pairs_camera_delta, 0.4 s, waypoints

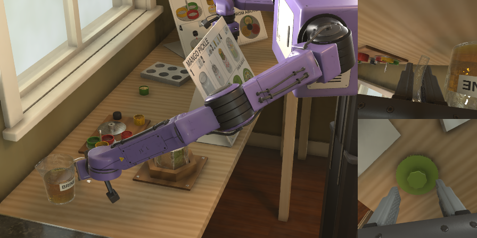R 175 -250 2216, 2 88 48, -67 -34 66, 64. L -248 137 1605, -34 15 93, -90 24 -37, 18. Base. Camera 944, -3 -88 -48

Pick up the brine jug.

R: position x=+1 y=+0 z=+0 | L: position x=+8 y=-27 z=-18 rotation rx=-0.2 ry=+0.5 rz=+1.0 grip=-18 | base forward=+0 left=+0 turn_left=+0.0
